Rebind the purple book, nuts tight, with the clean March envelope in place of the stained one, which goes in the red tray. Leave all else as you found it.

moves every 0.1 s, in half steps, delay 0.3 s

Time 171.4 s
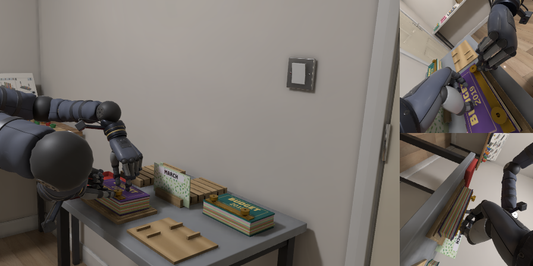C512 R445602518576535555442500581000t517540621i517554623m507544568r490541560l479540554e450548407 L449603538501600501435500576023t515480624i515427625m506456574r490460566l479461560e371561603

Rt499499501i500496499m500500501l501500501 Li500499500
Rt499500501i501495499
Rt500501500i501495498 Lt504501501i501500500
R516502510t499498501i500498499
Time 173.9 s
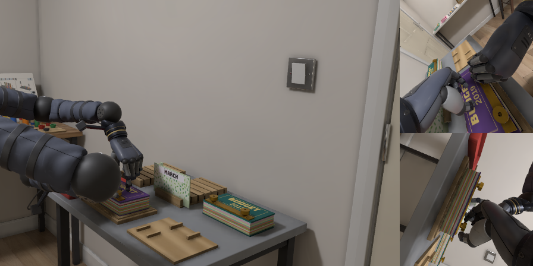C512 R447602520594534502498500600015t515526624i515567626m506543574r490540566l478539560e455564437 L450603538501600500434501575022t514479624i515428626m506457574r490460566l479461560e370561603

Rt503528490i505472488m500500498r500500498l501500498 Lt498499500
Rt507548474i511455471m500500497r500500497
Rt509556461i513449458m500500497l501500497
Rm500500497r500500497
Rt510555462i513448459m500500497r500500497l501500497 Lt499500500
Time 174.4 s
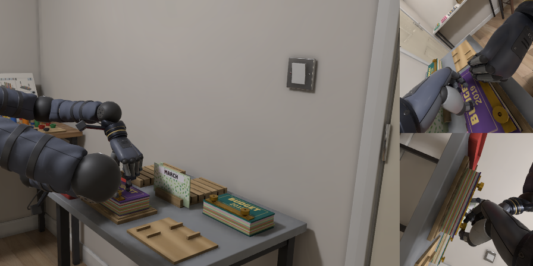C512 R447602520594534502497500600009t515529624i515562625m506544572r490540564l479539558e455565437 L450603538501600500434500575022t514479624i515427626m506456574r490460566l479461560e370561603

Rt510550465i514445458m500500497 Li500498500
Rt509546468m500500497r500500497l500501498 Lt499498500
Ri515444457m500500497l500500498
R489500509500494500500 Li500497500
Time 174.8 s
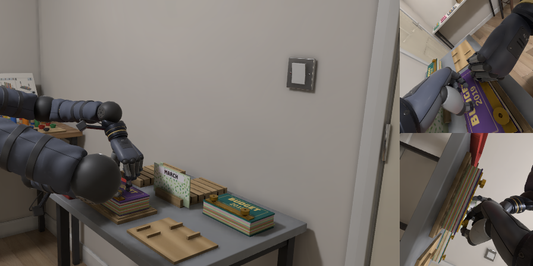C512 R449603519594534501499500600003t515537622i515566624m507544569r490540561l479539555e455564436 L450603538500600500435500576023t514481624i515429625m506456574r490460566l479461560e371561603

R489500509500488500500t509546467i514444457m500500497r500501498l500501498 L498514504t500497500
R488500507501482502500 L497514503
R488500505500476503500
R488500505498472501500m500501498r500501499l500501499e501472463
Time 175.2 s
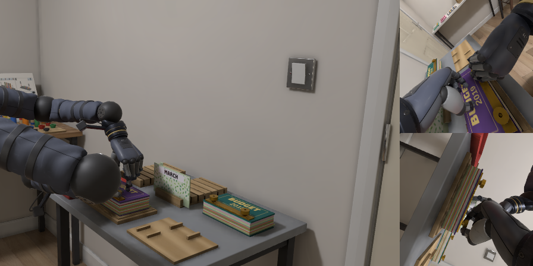C512 R449603519594533504496500600003t515537622i515565624m507544565r490540558l479540553e455564435 L450603538500600500435500576023t514480624i515427625m506456574r490460566l479461560e371561603

R487500506500472500500e501472463 Li499498501
R485498504501472502500
R485498504500472503500t508545468r499501499 Lt500497500i499499501
R485500504500470503500
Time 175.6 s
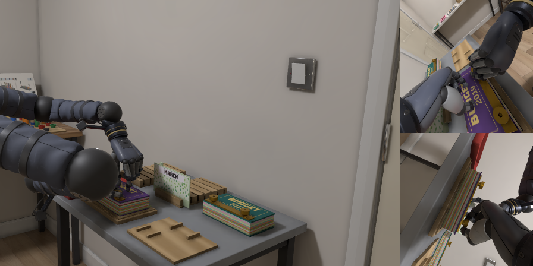C512 R450603519593533516482501598002t515537622i515565624m507544563r490541557l478541552e455560428 L450603538500600501435500576023t514480624i515427625m506456574r490460566l479461560e371561603

R485500504501468502500
R486498501500466500500 Lt501497500
R486498501498466501500 Lt501496500
R486498501500468503500 Li499498500
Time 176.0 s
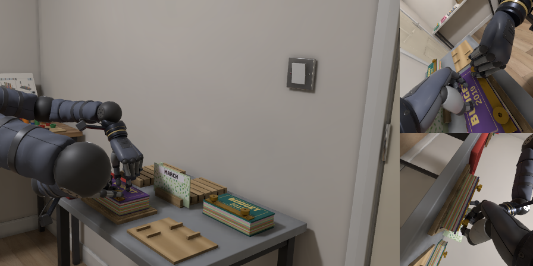C512 R450603519588533535463500593002t515537622i515565624m507545562r490542556l478541551e453553416 L450603538500600500435500576023t514480625i515427626m506456574r490460566l479461560e370561603

R486500501500470503500e486482467
R486498501501472502500
R486498501500476500500
R486500501498482501500 Lt501497499i500500499
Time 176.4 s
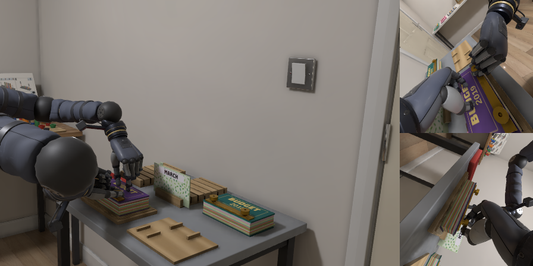C512 R450603519579533552445500583002t515537622i515565624m507545562r490542556l478541551e450549407 L450603538500600500435500576023t515479625i515426626m506456574r490460566l479461560e370561603

hold
Li500501500
hold
Rt508543473i513448464r500501499 Lt500497500i500502500
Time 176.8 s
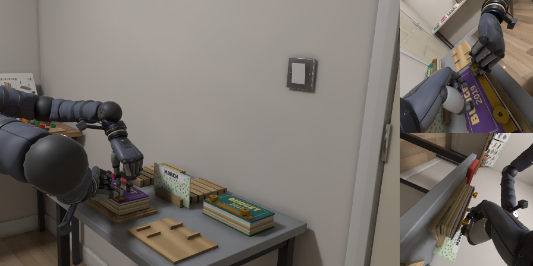C512 R450603519573534560436500577002t515537622i515565624m507545562r490542556l478541551e448548403 L450603538500600500435500576023t515479624i515425625m506456574r490460566l479461560e370561603

Rt503521491i505472489
Rt500499500i500501500r500499500
Rt500499499i500503500r500499500 Li500502500
R490500498t500501499i499505500
Rt501501499i500505500
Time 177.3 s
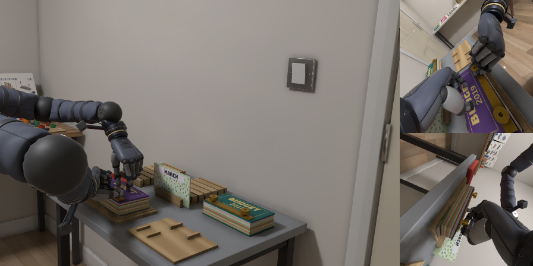C512 R450603520572534560436500577003t515536622i515564624m507545562r490543556l478541551e448548403 L450603538500600500435500576022t515479624i515426625m506456574r490460566l479461560e370561603

Rt501493500i500507501m500499504r500500503l500499502 Li501503501
Rt501491501i500505501m500498507r500499504l500499503 Lt500499501
Rt501491501i500502501m500499509r500499507l501497504
Rt500496501i500499500l501499505 Li501503500
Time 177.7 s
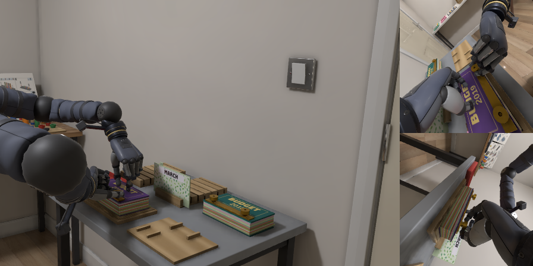C512 R448603519572534561435500576012t514530623i515569624m507545562r490542556l478541551e447548403 L450603538501600500435500576022t515478624i514426625m506456574r490460566l479461560e370561603

Ri500499500m500501504r500500504
Rm500500503r500500502l500501503 Lt499500500i500503499
Rt500501500r500500502l500500502
Li500503499
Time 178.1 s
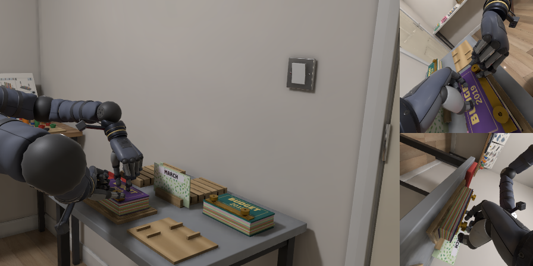C512 R448602519572534561435500576022t515521624i515572625m507543571r490540563l479539556e448548403 L450603538501600500435501576021t515478625i515427626m506456574r490460566l479461560e370561603

L500498503t500504500i500498500
Rt500501500 L497474503t501500500i500501500
R501486502500502503500t501507499i501493499 L481460505499512498500
R498466501501506504500t500500501i500501500 L454466510500528500500t500498500i500501500
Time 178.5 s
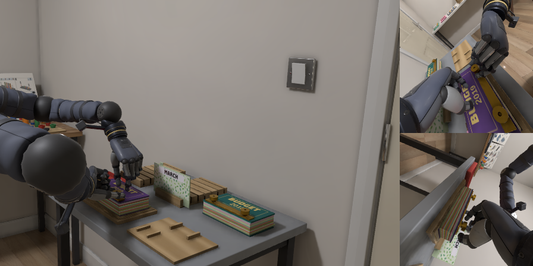C512 R448603519572534561435500576021t515522624i515572625m507543574r490541565l478539559e448548403 L449603538500600501435499576020t514478625i515429625m506456574r490460566l479461560e371561603

R497466503502522519500t501511498i501490498m500501499 L429480515500544500500
R499480506505538537500t499498501i499503501m500501500 L416490518500556500500t500499500
R501490507505556553500i499502501e528492552 L426500517498550501500
R502492509505568566500 L451508512498534501500
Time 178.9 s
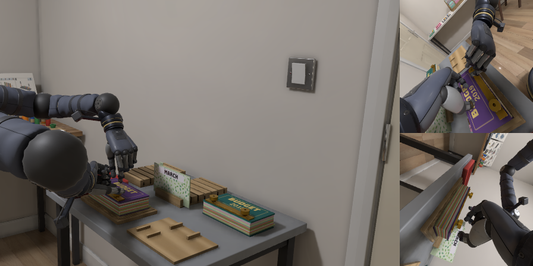C512 R448598520573536558438497579017t516524624i516570625m507543574r490541566l478539559e448546403 L443597540500600500446500584019t515478625i515430625m506456574r490460566l479461560e369559605

R504490507507574572500t500498500i500501500 L474508506500518500500
R506490508507576575500 L488504502500508500500
R508492506506576573500e521488566 L497500500
R508494506506576573500e516486557
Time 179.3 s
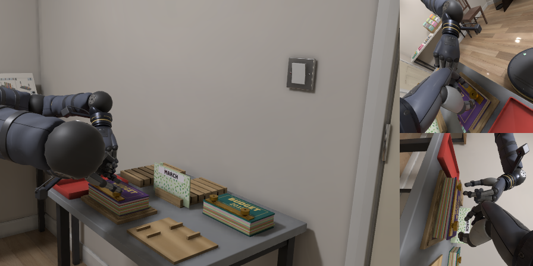C512 R448597520567570525491475596019t515524625i515570625m507544574r490541566l478539559e454545416 L429597543501600500475500597019t515477625i515430625m506456574r490460566l479461560e361561610

R508494504506574570500e509494542
R508496501505568566500e504496527
R507502499505552550500
R506508501503534532500
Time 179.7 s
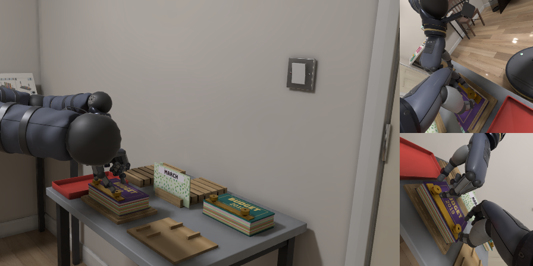C512 R449596520533594503549480585019t515524624i515570625m507544574r490541566l478539559e457543425 L429597543501600500476500597019t515477625i515430625m506456574r490460566l479461560e361561610

R503508500501518517500
R500504500
hold
hold
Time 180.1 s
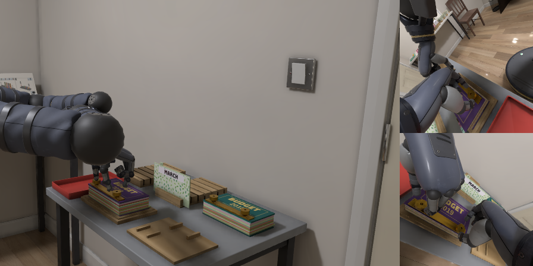C512 R449597520501600500578499563019t515524624i515570625m507544574r490541566l478539559e458543429 L429597543500600500476500597019t515477625i515430625m506456574r490460566l479461560e361561610

hold
hold
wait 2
R497500500
hold
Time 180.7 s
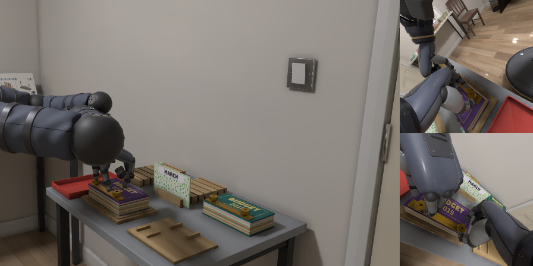C512 R449598520500600500579500562019t515524624i515570625m507544574r490541566l478539559e458544429 L429597543501600500476500597019t515477625i515430625m506456574r490460566l479461560e361561610

hold
R500502497500516500500 L500504500501516502500
R500506497500534500500 L500508500501532502500
R500510497500544500500 L502510499500544500500
R500512497500546500500e504508549 L500512500500548500500
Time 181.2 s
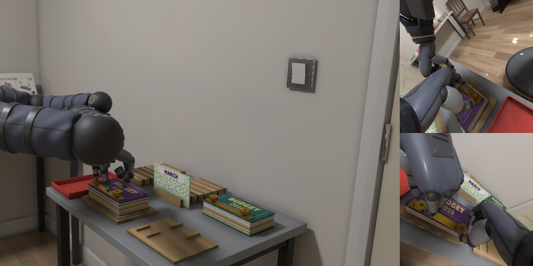C512 R449598520500600500579500561019t515524624i515570625m507544574r490541566l478539559e458544429 L429597543500600500477500597019t515477625i515430625m506456574r490460566l479461560e361561610

R499514498500542500500 L499516498500542500500e530498480
R500514500499532498500t500505500i500496500 L499516498500530500500t500495500i500503500
R500510500 L500510500501516502500i500504500
R500504500500500500500i500496500 L500504500501500502500t500495500i500504500
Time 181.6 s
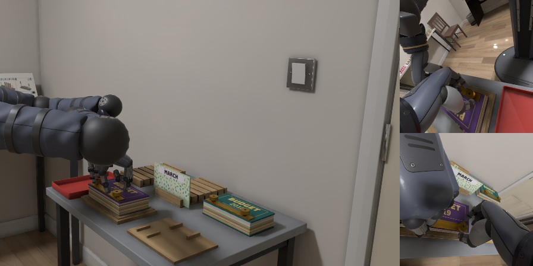C512 R448600520500600500594500533019t515524624i515570625m507544574r490541566l478539559e459546436 L429600543500600500509500600019t515477625i515430625m506456574r490460566l479461560e367562606

R500500500500478500500t500507499i500494499 L499500498500478500500t500494499i500505499
R499500498500454500500t502523492i503478492m500500498r500500498l501500498 L499500498500454500500t502476492i503522492m500500498r500499498l500499498
R499500498500430500500t504537483i506465483m500500497r500500497 L500500500500428500500t505461482i506536483m500500497r500500497l501500497
R500498500500412500500t503530487i505472487m500500497l501501497e487482415 L500500500500410500500i506534483m500500497r500500497l501500497
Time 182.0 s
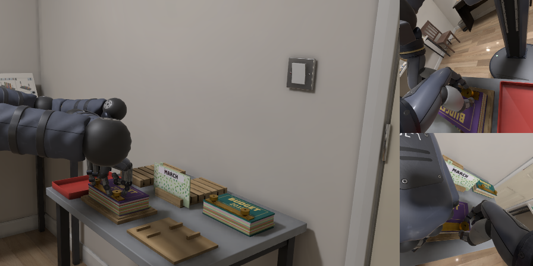C512 R449602520500600500597500526012t515528625i515566625m507544574r490541566l478539559e459547441 L429602543500600501516499599012t515472625i516433625m506456574r490460566l479461560e369562604

R500498500500404500500t502522492i504479492m500500497r500500497 L499498498500406500500m500500497r500500497l501499497
R500500500501404502500t501520493i502480493m500500497r500500497l501500498e483472436 L497498500499408498500t508467485i505530486m500500497r500500497l501499497
R499498498501412502500t502517494i501482494m500500497l500500498 L500498500499414498500t508472488i503525489m500500497r500500497e470508514
R499498498501422502500t502514496i501486496m500500497r500500497l500500498 L500498500500420500500t509479493i502519494m500500497r500500497l500500498
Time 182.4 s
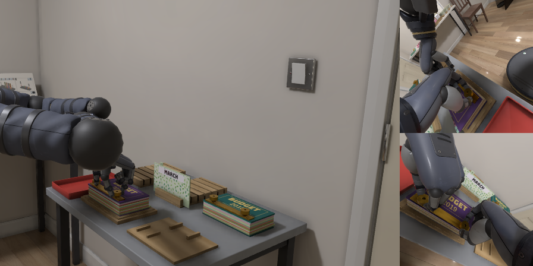C512 R449602519501600499569500572007t515532624i517564625m507544571r490541563l479540557e457545427 L429602543499600501462499592007t512469624i517437624m507456571r490460563l479461557e360562610

R500500500501428502500t501509497i501490497m500500497l500500498e498482491 L500498500500426500500t508485496i500513496m500500497l500500498e498506501
R500498500500428500500t501505499i500494499m500500497r500501497l500501498 L500498500500428500500t508491498i497508498m500500497r500499497l500500498e509512492
R500498500500428500500t500503499i500496499m500500497l500501498 L500500500500426500500t506493498i500505498m500500497l500499498
R500500500500426500500e506530516 L500500500500426500500t503495499i500503499m500499498
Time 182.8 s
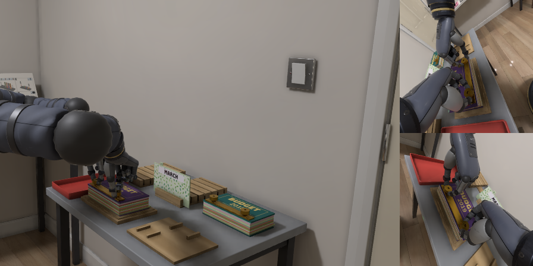C512 R448602519500600499514501599008t515531624i516564625m507544567r490540559l479540554e455540417 L429602543500600500415500553007t512468624i518437625m507456567r490460559l479460554e354563613

R498500501501418502500t499502499i501497499m499500500r500501500e508552532 L502500499501418502500t501497499i500502499r499498500l500499500
R500500500501402502500t499504499i501496499m500500502r500501501l500500501 L502500499500404503500t501494499i501506499m500500501r499499501l500500501
R500500500500392500500t499508498i501493498 L503502500500392503500t501488497i502511497
R498498501500388500500t500514496i502487496m500500501 L500502500501388502500t502480493i503518494e585498433
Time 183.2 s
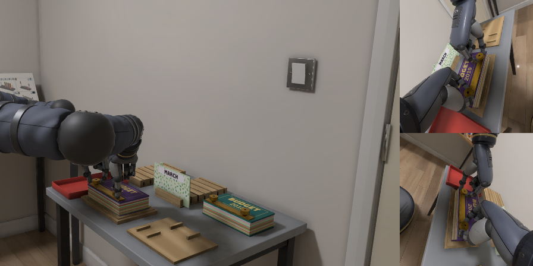C512 R449602520500600499454501589010t516530624i515565625m507544564r490541557l478541552e456544422 L429602543500600500400500494009t517470624i515435625m507456564r490459557l479459552e360567608

R498498501500394500500t501520493i503481493m500500499r500500499l501500499 L499500498501396502500i502516494m500499499r500499499l500499499e590432446
R498498501500406500500i503481493m500501498r500501498 L502500499503406503500t503482494i502515495e585382461
R498498501500426500500t501512497i502489497m500500499r500500499l500500499 L501500502503424503500t502490498i501509498e564386465
R500498500500458500500t500502500i500499500m500500501r500500501l499500501 L500500503501456502500t501499500i500502500m500501501r500501501l500501501e533430478
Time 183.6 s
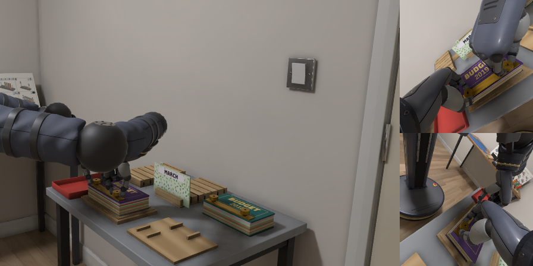C512 R449602520500600500405500530008t516530624i515563624m507544565r490542558l478541553e459549439 L429602542501600498433499426008t515469624i515437625m507456565r490458558l478459552e376565596

R499498498500484497500t500499500i500502500 L498500501501484502500t501501500i501499500l500501501
Rt499497500i500503500l500500501 L498500501t501502500i500498500
R500500500t499497500i500504500 Lt501503500i500497500
Ri500503500 Lt501503500i500497500
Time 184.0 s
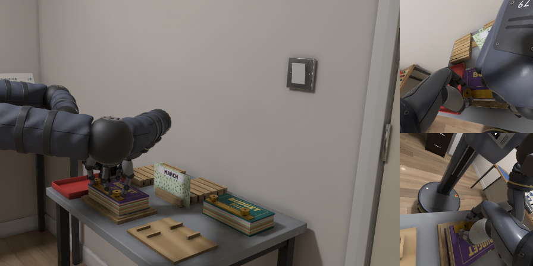C512 R448601520499600501400499495011t517529624i515565625m507544565r490542558l478541553e459548448 L429601542501600499463500407010t514471624i515435625m507456565r490458558l478459552e385549591

Rt500497500m500499502r500499502l501500501 Lt500503500i500498500
Rt500497500i500501500m500499505r500498503l501499504 Lt500503500m500500505r500501504l501502503
R500500500500506500500i500501501m500500506r500498504l500499503 L500500500500504500500i500498500m500500506e500488503
R500500500500524500500i500502501m499500506r500498503l500500503 L500500500500524500500m500500506l501500502e493468514
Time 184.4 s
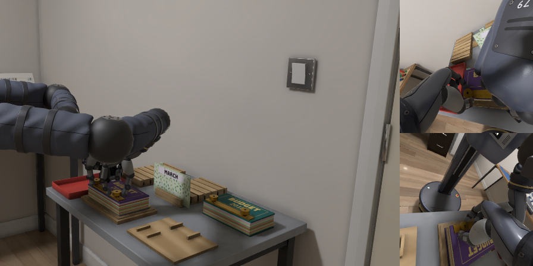C512 R449601520500600501400500495015t516526624i515568625m507544566r490542558l478541553e459548449 L429602543500600500464500407014t515474624i515432625m507456565r490459558l478459552e385549591

R499500498500548500500t500499500m499500502r500499503l500500502 L500498500500548500500t500501500m499500505r500500502l501500502
R499500498500574500500m500500502 L500498500500574500500m499500502r500500502
R499500498500592500500t499500500r500500502l500500501e494496414 L498500501500592500500m500500502r500500502l500500502e446472563
R500498500500604500500m500500502r500501502l501499502 L498500501500604500500r500500502l500500502
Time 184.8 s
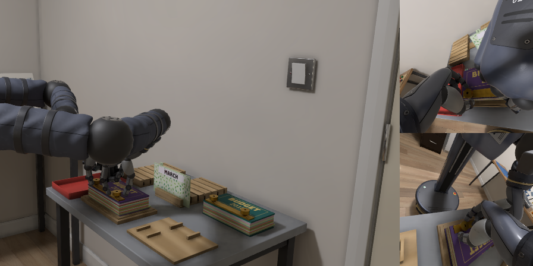C512 R449602520500600500401500513018t516524624i515570626m506543573r490539563l478540557e459548444 L429602543500600500448500415018t515476624i516430625m507457572r490460562l479460556e383545594

R500498500500606500500 L497498500500606500500r500500502e423480566
R500498500503596500500e485474429 L499498498499598498500r500500502l500500502
R500498500503586500500 L500498500497588500500
R500500500500582500500e491468461 L501498502497580500500e449478532
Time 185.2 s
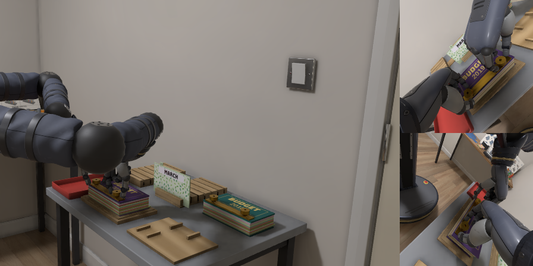C512 R449602519500600499435501576018t515523624i515570626m506543574r490540566l479539559e457547426 L429602543499600500404499471018t515476624i516430625m507457574r490460565l479461558e370540607

R497500500500578500500 L501500502499576498500
R497500500500574500500e494506484 L500500500500574500500
R500500500500572500500e496536493 L500500500498572501500
R501500502500570500500e498554504 L503498500499568498500
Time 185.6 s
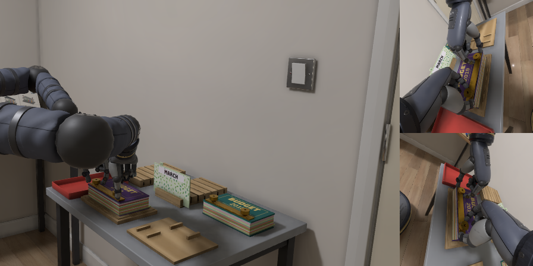C512 R449602519501600500484501599018t515523624i515571626m506543574r491540566l479539560e455542418 L429602543499600500403499525018t515476624i516430625m507457574r490460566l478461559e361537613

R501500502500568500500e500562516 L504498502499566498500e503520503
R501500502502570499500e500560528 L501500502500570500500e506562501
R501500502502578499500 L497502500500578500500e516588492
R501500502500586500500t500501500i499498500 L497500500500586500500i499499500
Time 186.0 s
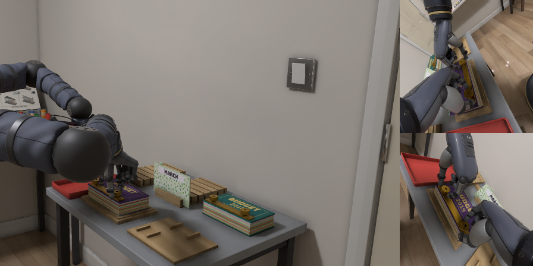C512 R448602519500600499540500591018t515523624i515571626m506543574r491540566l479539560e454551418 L429601543499600501433499574018t515476624i516430625m507457574r490460566l478461559e358534614

R500500500498588501500t500505500i499494500 L500500500500590500500t500495500i499503500
R500498500497588500500i500494500 L502498499499590498500
R500500500499568498500t500507499i501492498 L499500498500568500500i500504500
R498500501499536498500t502525492i504475491m500500497r500500498l500500498 L500500500500534500500t500498500i500504500
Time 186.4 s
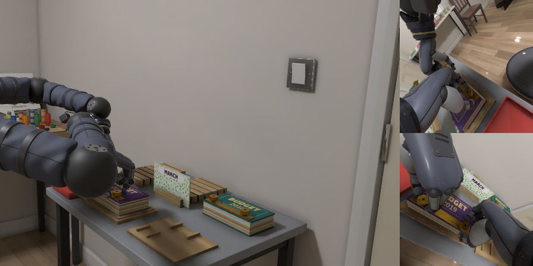C512 R448601520500600501585500552016t515525624i515569626m506543574r491540566l479539560e456559430 L429601543499600501487499599017t515476624i515430625m507457574r490460566l478461559e364548611

R500500500497498500500t500501500i500499500m500501500r499500500l499500500 L500500500500498500500t501484496i502515496m500500499r500500499l501500499
R499500498497466500500t501507498i501493498m500500499 L499500498500466500500t504464485i506534485m500500497r500500497l501500497
R499500498500438500500t503516495i503483495m500500498r500501498l500500498e496476436 L498500501502438499500t507452472i510544472
R500500500500414500500t502519494i503480493m500500497r500500497 L498500501500416500500t507459478i508539478m500500497r500500497l501500497
